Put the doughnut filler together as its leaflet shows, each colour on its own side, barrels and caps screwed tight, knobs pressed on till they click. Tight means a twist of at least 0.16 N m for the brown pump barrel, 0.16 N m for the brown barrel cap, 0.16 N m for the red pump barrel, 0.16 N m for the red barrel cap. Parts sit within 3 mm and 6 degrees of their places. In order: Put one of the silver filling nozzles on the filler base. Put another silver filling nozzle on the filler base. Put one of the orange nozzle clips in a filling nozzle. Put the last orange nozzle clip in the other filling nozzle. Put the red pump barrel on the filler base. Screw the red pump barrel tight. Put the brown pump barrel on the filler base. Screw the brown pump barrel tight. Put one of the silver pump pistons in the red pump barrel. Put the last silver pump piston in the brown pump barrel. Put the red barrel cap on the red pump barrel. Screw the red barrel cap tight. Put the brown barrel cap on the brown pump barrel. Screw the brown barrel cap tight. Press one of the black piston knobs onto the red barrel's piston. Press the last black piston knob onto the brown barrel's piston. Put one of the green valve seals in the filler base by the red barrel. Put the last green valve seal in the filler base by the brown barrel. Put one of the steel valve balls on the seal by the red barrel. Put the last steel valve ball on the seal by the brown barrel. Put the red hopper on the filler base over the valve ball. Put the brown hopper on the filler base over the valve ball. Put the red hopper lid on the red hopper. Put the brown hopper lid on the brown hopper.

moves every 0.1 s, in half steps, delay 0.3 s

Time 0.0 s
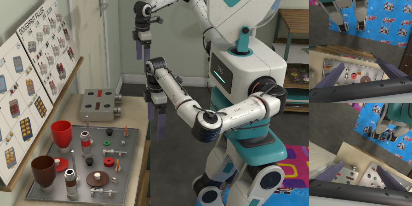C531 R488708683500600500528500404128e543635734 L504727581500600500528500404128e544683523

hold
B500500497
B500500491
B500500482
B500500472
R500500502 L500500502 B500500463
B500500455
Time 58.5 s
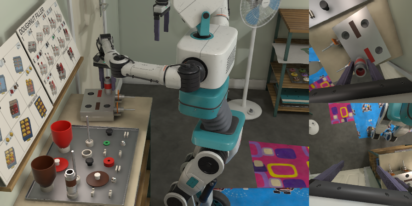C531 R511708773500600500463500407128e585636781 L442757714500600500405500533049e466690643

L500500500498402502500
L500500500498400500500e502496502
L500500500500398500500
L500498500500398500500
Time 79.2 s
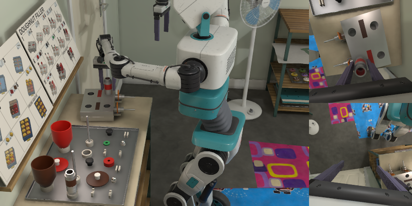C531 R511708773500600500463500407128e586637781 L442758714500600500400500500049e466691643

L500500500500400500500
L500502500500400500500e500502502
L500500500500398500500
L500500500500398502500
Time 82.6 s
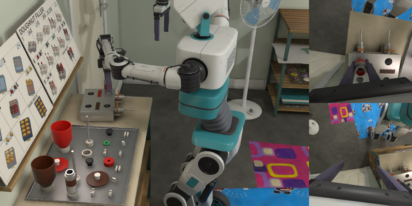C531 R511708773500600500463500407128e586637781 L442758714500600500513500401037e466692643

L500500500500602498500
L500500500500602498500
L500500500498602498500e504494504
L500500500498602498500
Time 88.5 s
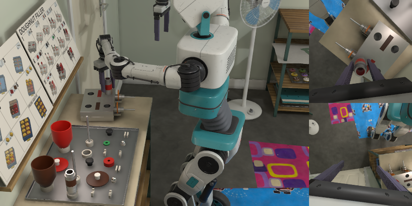C531 R511708773500600500463500407128e585636781 L442758714500600500430500429060e466692643

L500498502
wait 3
L500470500
L498440498500500500504
L499424492500498500500
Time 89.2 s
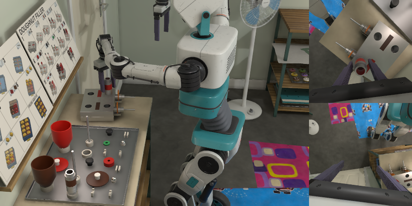C531 R511708773500600500463500407128e585636781 L442758714500600500430500429060e466692643

L500426480500496500500
L500454440500490500500e472480435
L497490399500484500500e460500392
L497506381500480498500e467510376
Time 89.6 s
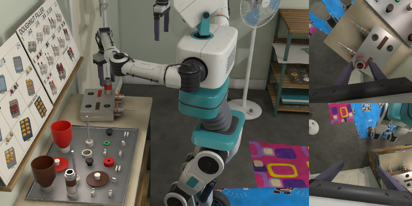C531 R511708773500600500463500407128e585636781 L441747714500600500430500429060e465687643

L499510377500480498500
L499508379498480498500
L499510377498480498500
L499510377498480498500
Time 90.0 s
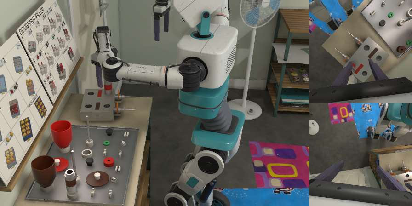C531 R511708773500600500463500407128e585636781 L441742691499600501440500420064e458686615

L499510379498478498500e520504387
L499510379498478498500e530502388
L499508379498480498500e538502395
L499508379498480498500e545498400
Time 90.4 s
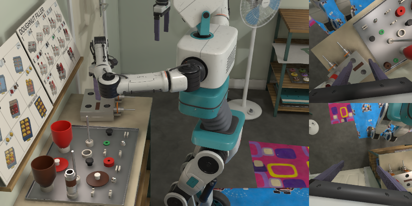C531 R511708773500600500463500407128e586636781 L441744664499600501453500412064e460688589

L499510377498480498500
L497508379500480498500
L497508381500480498500
L499508381498480500500
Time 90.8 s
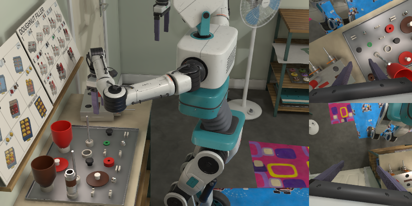C531 R511708773500600500463500407128e586636781 L441745641499600501466500406064e468689571

L499508379498480500500
L497508379498480500500
L497508381498480500500
L499508381498480498500
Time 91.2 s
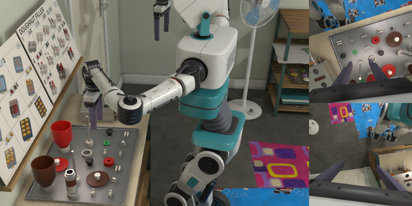C531 R511708773500600500463500407128e586636781 L440747614500600501481501402064e483688552

L499508379500480500500
L497508381500480500500
L497506381498478500500
L495508381498478500500
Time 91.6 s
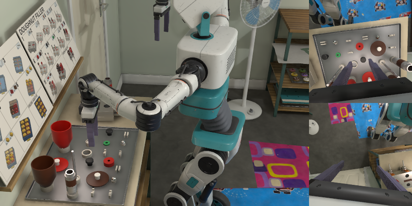C531 R511708773500600500463500407128e586636781 L440749584500600501498501400064e503685538

L489508382498480500500
L463512398498478500500
L437516422498476502500
L432516456498482502500
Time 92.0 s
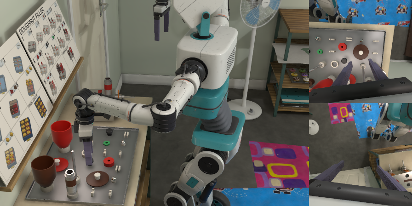C531 R511708773500600500463500407128e586636781 L439750560500600501513501401064e510684535

L443510485498488500500
L468504499
hold
L498500502
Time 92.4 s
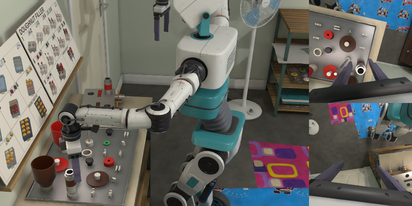C531 R511708773500600500463500407128e586636781 L428753542500600501529501404064e503685538

hold
hold
hold
L498524500
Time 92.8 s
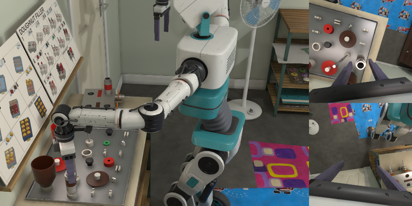C531 R511708773500600500463500407128e585636781 L424754542500600501531500405064e499687540

L498546498
L498548500
L498540502
L500524500
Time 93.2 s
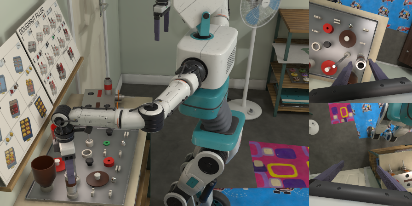C531 R511708773500600500463500407128e585636781 L424758542500600500531500405064e499687540

hold
hold
L500498500500500502460
L500498500500500502460
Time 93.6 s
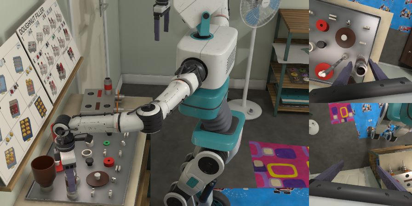C531 R511708773500600500463500407128e585636781 L424765542500600500531500405064e498688541

L500500500500500500460
hold
L500500502500500500460
L500500500500500500490
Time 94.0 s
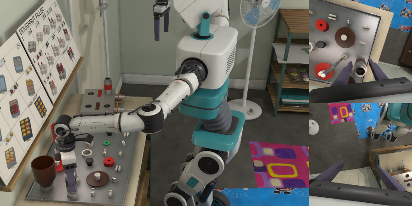C531 R511708773500600500463500407128e585636781 L424765542499600500531500405054e499688540

L500500500500500500490
L500500500500500500490
hold
hold
hold
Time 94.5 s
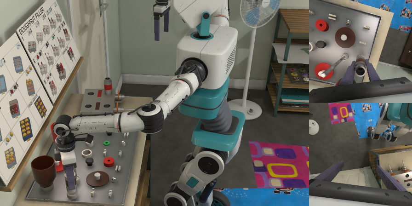C531 R511708773500600500463500407128e585636781 L424765542500600500531500405037e499688540

hold
L500476500
L506450501
L534438501500502500500
L562438508500504500500
L569446534502506500500
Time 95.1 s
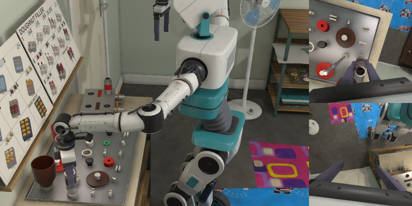C531 R511708773500600500463500407128e585636781 L424761542500600500531500405037e499688540

L558458566502506498500
L536476594500506498500
L514490612502506498500
L505496617502506498500
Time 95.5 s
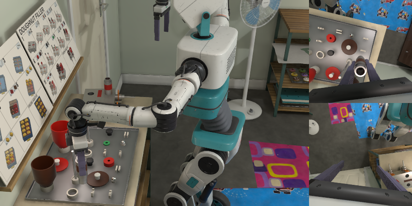C531 R511708773500600500463500407128e585636781 L436749547499600500528500404037e510683535

L503496617502506500500
L505496617502506500500
L503496615502506500500e443512529
Re500494500 L503496615500506500500e437506534
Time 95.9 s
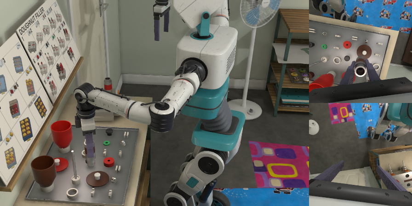C531 R511708773500600500463500407128e585636781 L440747571499600500523500403037e508684536

L503496615500506500500
L503494615502506500500
L505496615502506498500
L504496613502504500500e432508564
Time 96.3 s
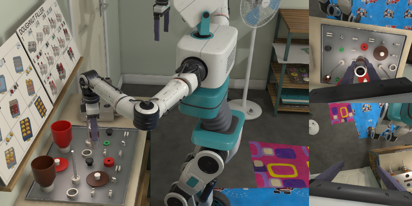C531 R511708773500600500463500407128e585636781 L440746600499600500519500402037e491687545

L503496615502504500500e435504568
L503494615502506500500e437500578
L504494613500506500500
L504494613502506500500
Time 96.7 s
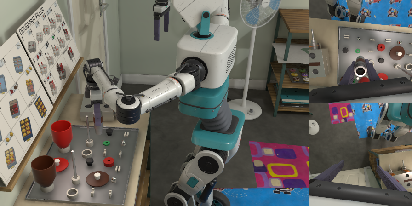C531 R511708773500600500463500407128e585635781 L441746622500600500515500401037e479689555

L503496615502506502500
L503496615502506502500
L506496613502506500500
L504496613502506500500
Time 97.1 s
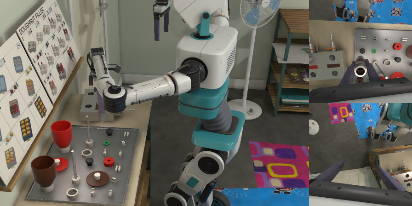C531 R511708773500600500463500407128e585636780 L442745648500600500511500401037e466689574

L502496607502506502500e487494597
Re500500502 L503504581502504502500e493494572
L502514548e498500546
L500512520502502500500
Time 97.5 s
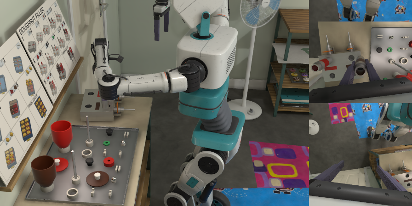C531 R511708773500600500463500407128e585636780 L443745674500600500506500400037e459690598

L499500506
hold
hold
hold
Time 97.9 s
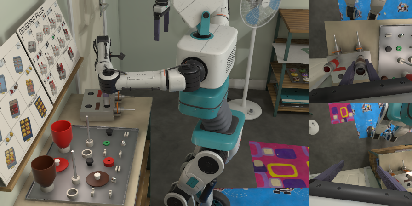C531 R511708773500600500463500407128e585636781 L443747683500600501504501400037e458689609

L500504500
L500508500
L500510500
L500508500
L500508498
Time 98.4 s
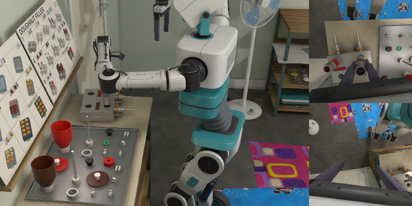C531 R511708773500600500463500407128e585636781 L443747683500600501504501400037e458690609

L500510498
L502510500
L500508500
L500508500
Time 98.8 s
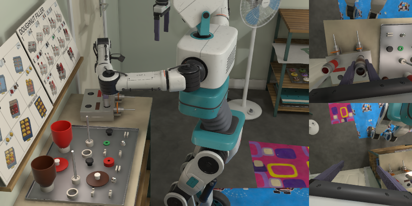C531 R511708773500600500463500407128e585636781 L443750683500600501504501400037e458691609

L500510500
L500510500
L500508500
L500508500
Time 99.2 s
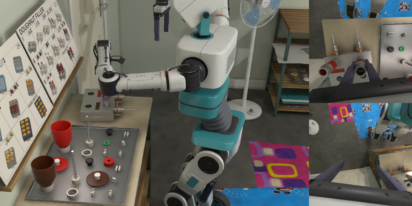C531 R511708773500600500463500407128e585636781 L443752683500600501504501400037e458692609

L502510500
L502510500
L500506500
L500502502
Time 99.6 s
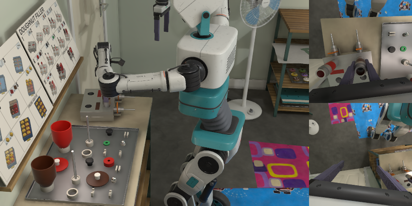C531 R511708773500600500463500407128e585636781 L443755683500600501504501400037e458694609

hold
hold
hold
L500502500502540500500
L500502500500580500500
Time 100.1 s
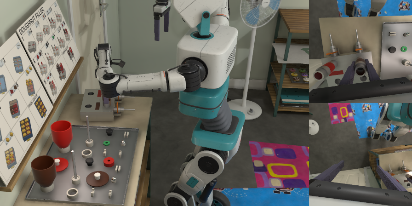C531 R511708773500600500463500407128e585636781 L443757683500600500504500400037e458694609

L500502502500590500500e500494498
L500502502500590500500
L500502500500592502500
L500502500500592502500
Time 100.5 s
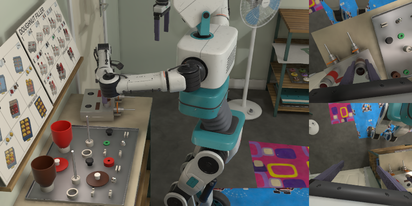C531 R511708773500600500463500407128e585636781 L443757683500600501458500409037e458694609

L500502500500592502500e498490498
L500502500500592502500
L500502500500592502500
L500502500500594502500
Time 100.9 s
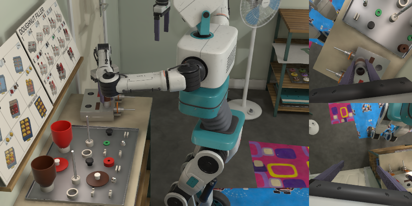C531 R511708773500600500463500407128e585635781 L443757683500600501413500451037e458693609

L500502500500594502500
L498504500500586502514e500496496
L498504500500552502512
hold
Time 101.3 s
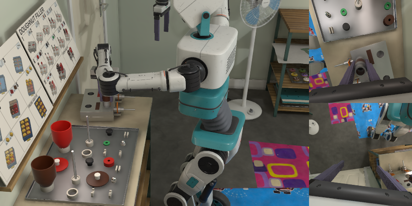C531 R511708773500600500463500407128e586636781 L443757683500600500402500520037e458692609

hold
L500498500502492500500
L500498500502456500500
L500500500500418500500
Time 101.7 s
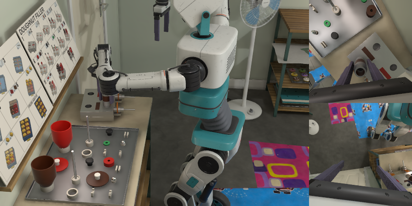C531 R511708773500600500463500407128e585636781 L443757683500600500414500550051e458692609

L500500502500402500500e500498502
L500500502500400500500
L500500500500398498500
L500500500500398498500
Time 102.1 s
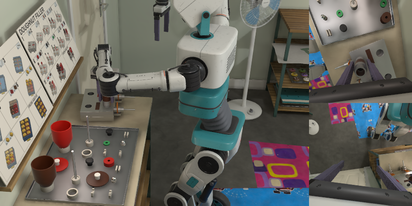C531 R511708773500600500463500407128e585636781 L443757683499600501400499500049e458692609

L500500500500398500500
L500500500500398500500e500500498
L500500498500400498500
L500500498500400498500
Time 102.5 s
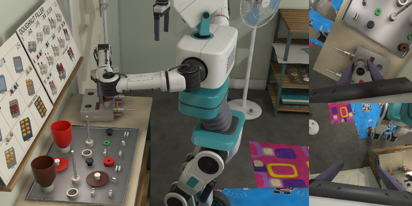C531 R511708773500600500463500407128e585636781 L443757683500600501423500437049e458693609

L500500500500398500500
L500500502502398500500e500502500
L500500500502398500500
L500500500500398500500
